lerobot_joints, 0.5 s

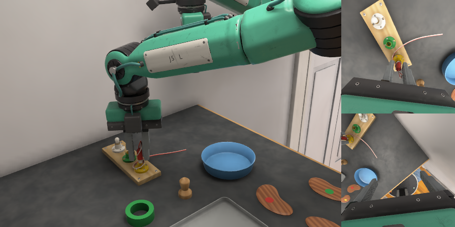R joints 35 5 -37 91 26 -115 42, 576 -49 1039, 0 0 -100, 0 -100 0, 110. L joints 56 12 -70 46 57 -74 -59, 714 145 893, 0 1 -100, -100 2 0, 21. Torso joints 871. Camera 633 797 1307, 1 -90 -44, -100 2 -6
{"right_j1.pos": 34.6, "right_j2.pos": 4.9, "right_j3.pos": -37.4, "right_j4.pos": 90.9, "right_j5.pos": 26.1, "right_j6.pos": -114.9, "right_j7.pos": 41.9, "right_grip.pos": 100, "left_j1.pos": 55.6, "left_j2.pos": 12.3, "left_j3.pos": -70.3, "left_j4.pos": 45.9, "left_j5.pos": 57.4, "left_j6.pos": -74.5, "left_j7.pos": -59.0, "left_grip.pos": 19, "t1.pos": 870.6}

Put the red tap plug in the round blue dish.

{"right_j1.pos": 34.6, "right_j2.pos": 4.9, "right_j3.pos": -37.4, "right_j4.pos": 90.8, "right_j5.pos": 26.1, "right_j6.pos": -114.8, "right_j7.pos": 41.9, "right_grip.pos": 100, "left_j1.pos": 55.6, "left_j2.pos": 12.2, "left_j3.pos": -70.3, "left_j4.pos": 45.9, "left_j5.pos": 57.4, "left_j6.pos": -74.6, "left_j7.pos": -59.0, "left_grip.pos": 8, "t1.pos": 870.6}
